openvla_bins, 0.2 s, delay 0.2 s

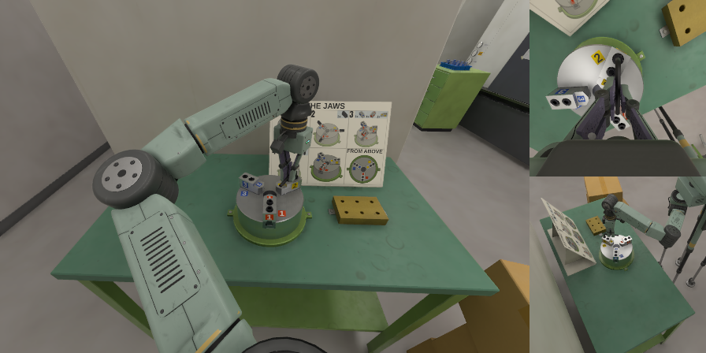R 71 -5 580, 1 78 62, 81 36 -46, 7. Base. Camera 527, 0 -78 -63

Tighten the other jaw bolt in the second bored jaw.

128 128 128 128 128 128 47 128 128 128
